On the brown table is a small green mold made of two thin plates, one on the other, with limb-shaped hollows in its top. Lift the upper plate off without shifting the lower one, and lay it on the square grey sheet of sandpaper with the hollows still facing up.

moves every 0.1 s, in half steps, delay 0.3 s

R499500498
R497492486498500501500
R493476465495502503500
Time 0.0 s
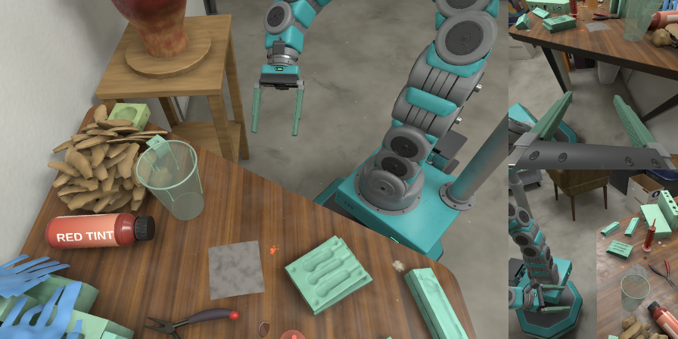C554 R497633367485557419403507523080e559563413

R488464443489504506500
R483456425485504506500
R481450413483504507500
R481448404481506508500
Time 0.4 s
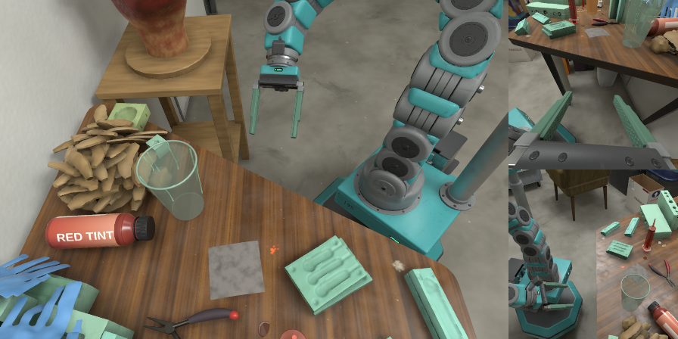C554 R496629362483554418403506524080e560562411

R480450402481508508500
R481456399485510506500
R481460399488512507500
R483464398489514506500
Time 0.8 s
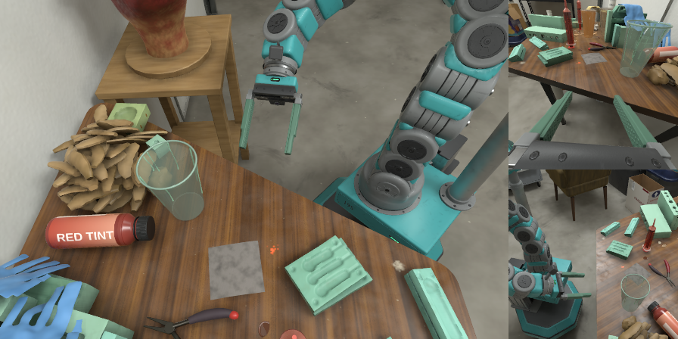C554 R492619342478543412404504527080e562563407

R484472397493516504500
R488476396494518501500
R494480406496522500500e509496461
R500488423497522499500e512498467
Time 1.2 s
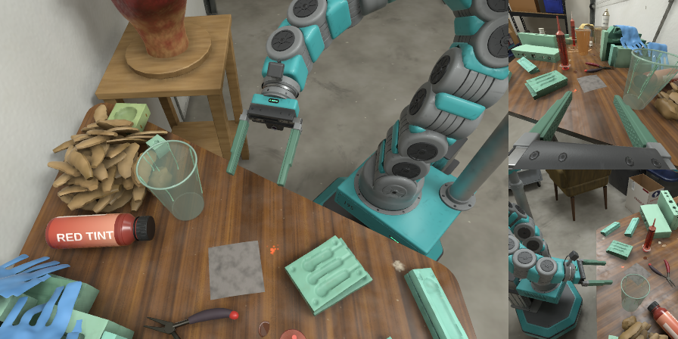C554 R489612323471535411406504533080e563564401

R503494433498522496500
R504494439497522495500
R509496448496522497500
R511498456496522497500
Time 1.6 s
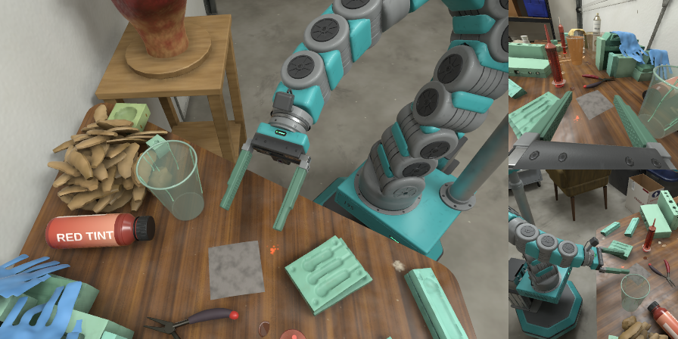C554 R487608301458533416412506547080e563563393

R513500459497522495500
R518500466497524495500
R524502472497524495500
R525502475498522496500
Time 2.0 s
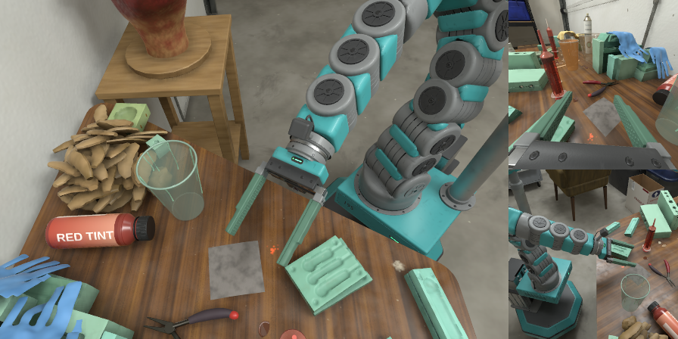C554 R489607289447533422420510559080e562564390

R528504481500522496500
R536506490503520496500e477504478
R538506496504518495500e478500475
R539506497506518495500e469502471
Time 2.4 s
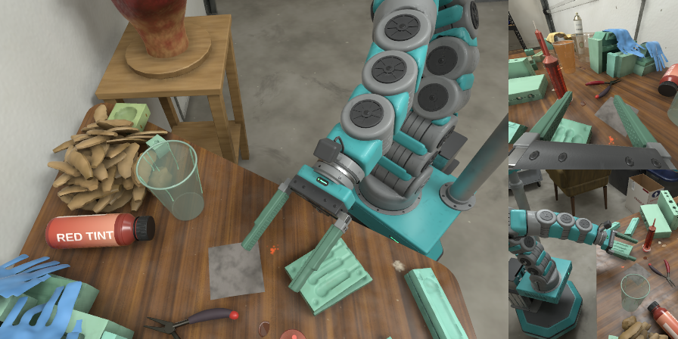C554 R494608284438533429429514569080e556567388

R540508499506518495500e463506465
R543508509511514494500
R545510517517510493500e466502470
R545510521519510492500e483486464
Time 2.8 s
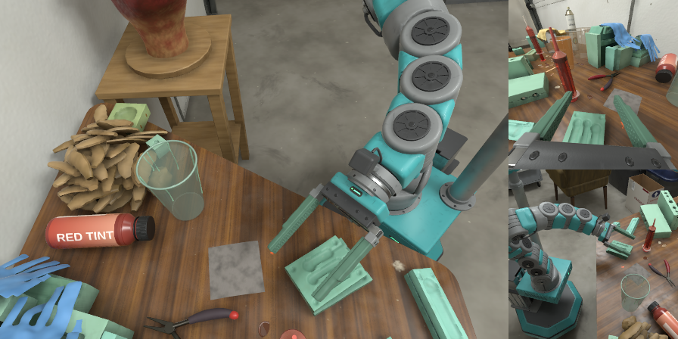C554 R503609282430538440440515579080e551567384

R548510522519510492500e500474466
R551510528522506491500e500474470
R548512531523504488500e503474480
R538508525519504490500e509474486
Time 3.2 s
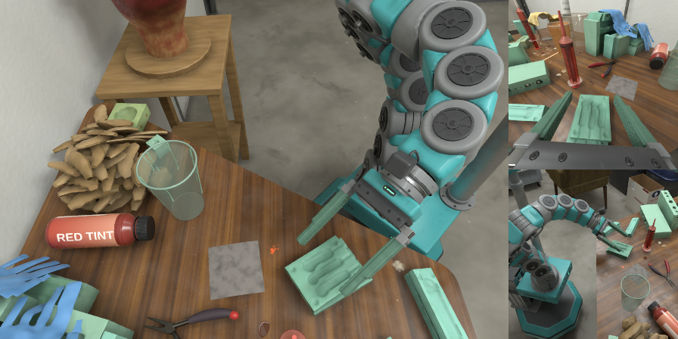C554 R513612286429549449446509584080e545567379

R525504518512502493500e507482487
R514504509
R502500504502502499500
hold
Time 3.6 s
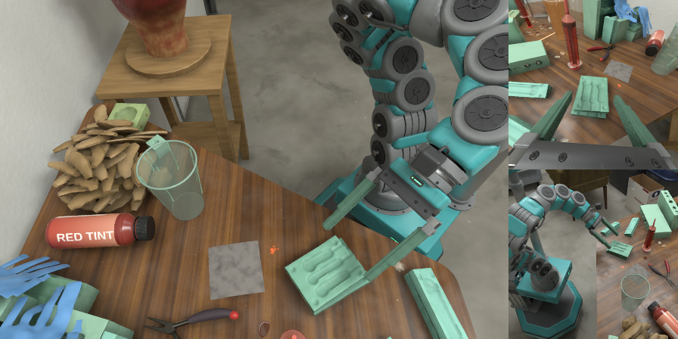C554 R523614291433561458448501585080e546562375

hold
hold
hold
hold
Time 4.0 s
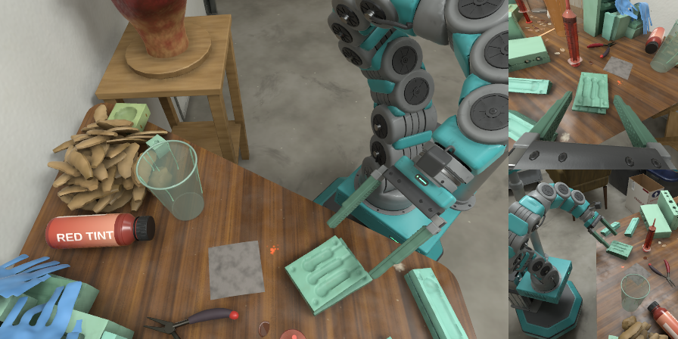C554 R524614292433562459448500586080e546561375

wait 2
R486504496
R476510488502500499500
R468518483
R467520481
R471520484
R477518487
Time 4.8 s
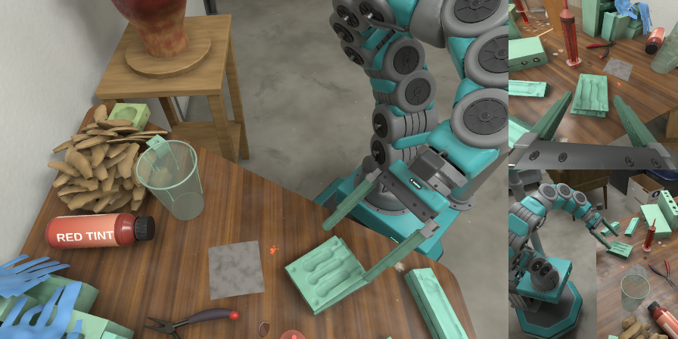C554 R521615291433562460449500586080e545562374

R486516491
R494514497500500500460
R497508499500500500460
R500504500500500500460
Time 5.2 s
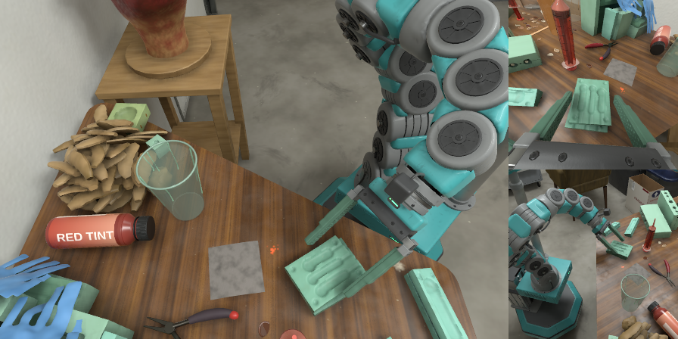C554 R515619287433562460449499586080e544564371

hold
R498500501500500500460
R498500501500500500490
R498500501500500500490
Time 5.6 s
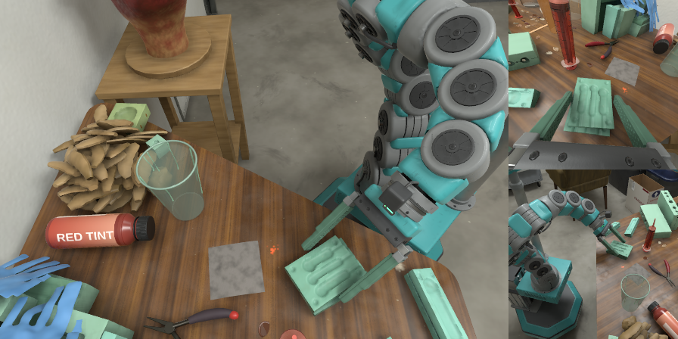C554 R514622286433562460449499586077e545564371

R498500501500500500490
R498500501500500500490
R498500501500500500490
hold
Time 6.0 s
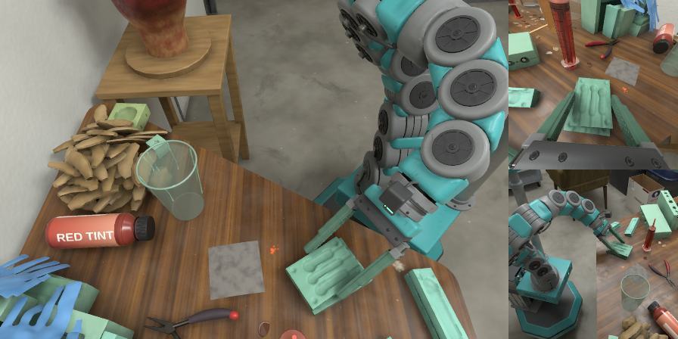C554 R514622286433562460449499586069e545564371

hold
hold
R498488501
R498476501
R500464500
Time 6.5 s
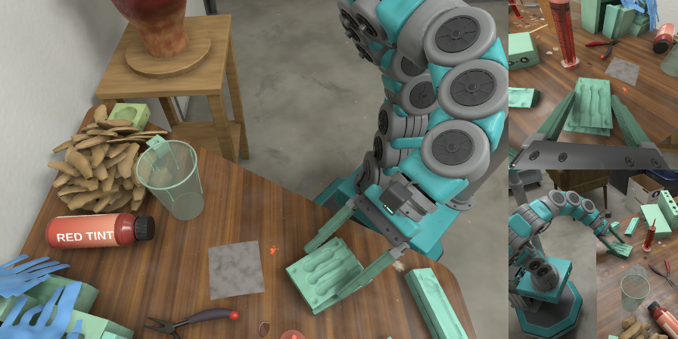C554 R514622286433562460449499586069e545564371

R500460500
R500470500
R498484501498500501500
hold
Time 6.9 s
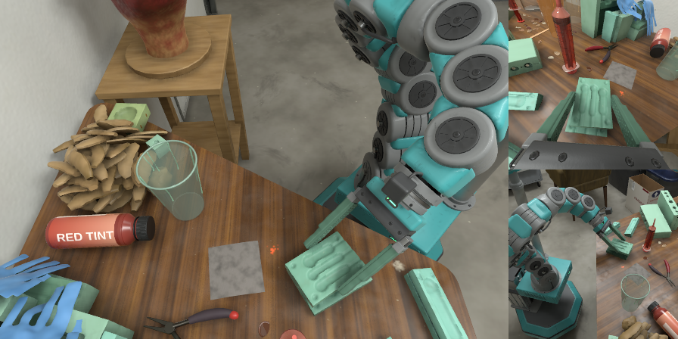C554 R514617286433563460449499586069e544563371

hold
hold
R479496502500506500500
R455492505500512500500
R437494508500516500500
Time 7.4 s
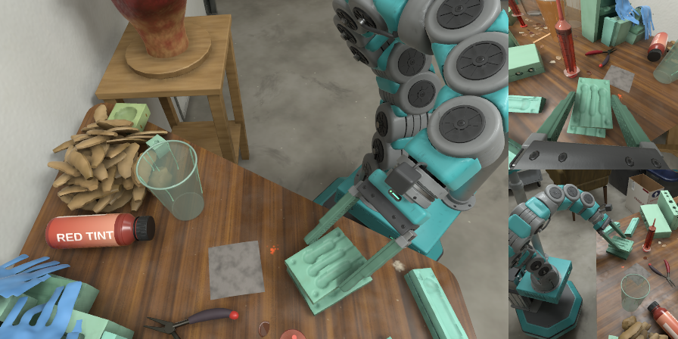C554 R514613286433562460448500586068e543562372

R423498509501518502500
R411502511499520503500
R405508512498522501500
R411520511498520501500
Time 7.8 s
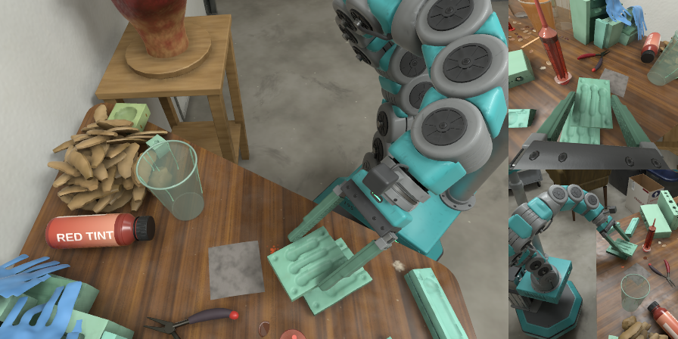C554 R507612287431563464454500589068e542562370

R428532509499516503500
R454538506499510503500
R475542504500506500500
R488534504e498508492
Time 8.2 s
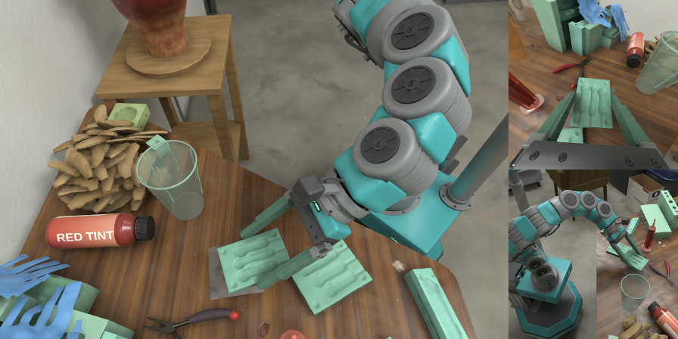C554 R486615289426563477470499595068e537564366

R496520502
R501508502
hold
R500500500
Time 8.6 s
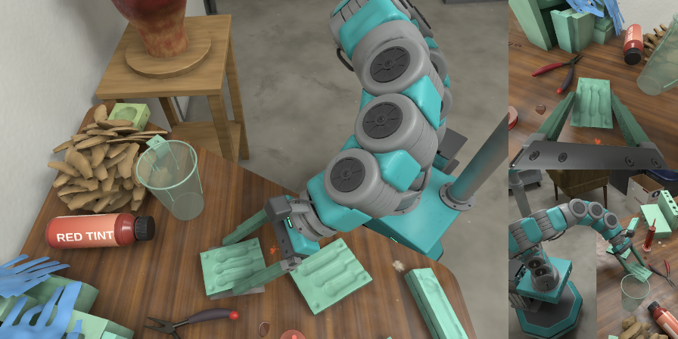C554 R479624290424562481475499597069e535567362

hold
R500500500500500500512
hold
hold
hold
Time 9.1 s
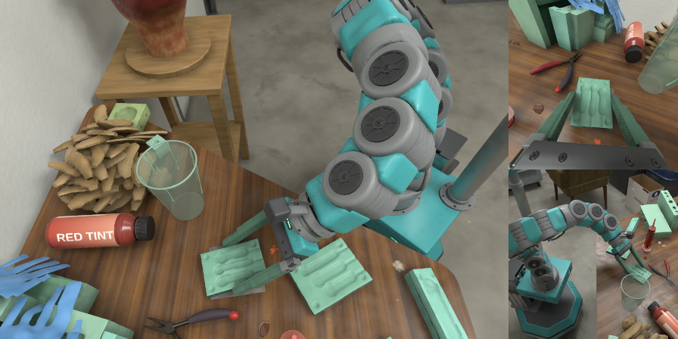C554 R478625290424562481475499597069e535567362

R501496502
R506486503
R514474504
R521460505
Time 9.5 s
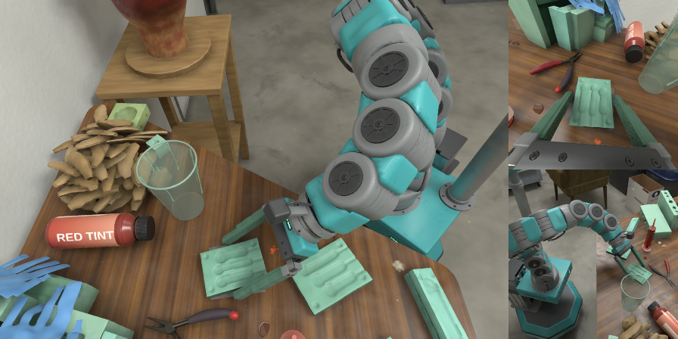C554 R478625290424562481475499597080e535567362

R524448508
R528440510
R531440508
R527446508
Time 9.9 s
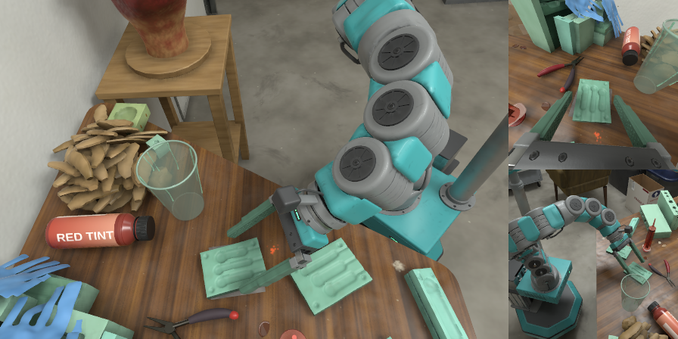C554 R482618291424562481475500597080e536565364

R519456506
R511476503
hold
hold
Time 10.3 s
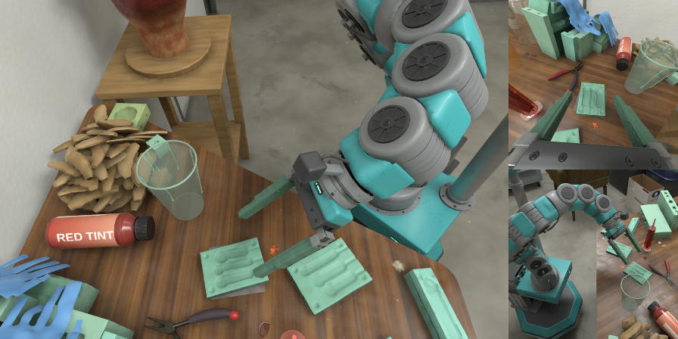C554 R488606292425563480475500597080e539560366

hold
R500498500
hold
hold
hold
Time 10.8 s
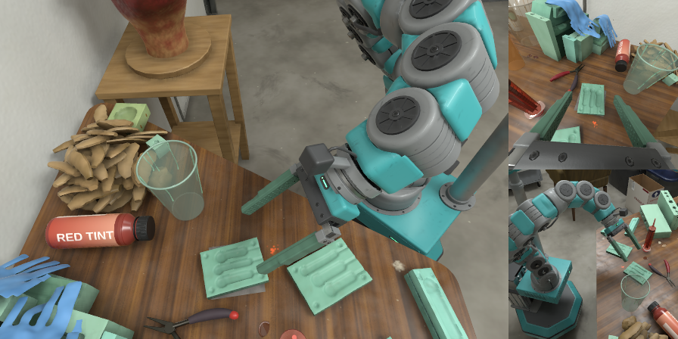C554 R489604293424562481475499597080e540559367

hold
hold
hold
hold
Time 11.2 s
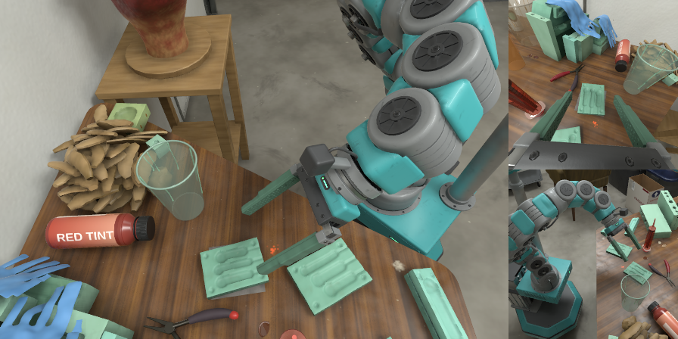C554 R489604292424562481475499597080e540558366

hold
hold
hold
hold
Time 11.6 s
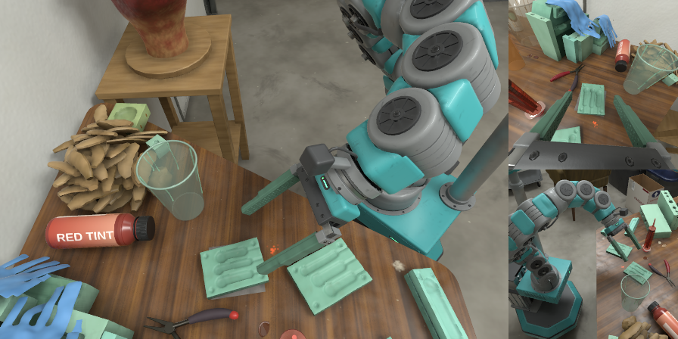C554 R489604292424562481475499597080e540558366

done
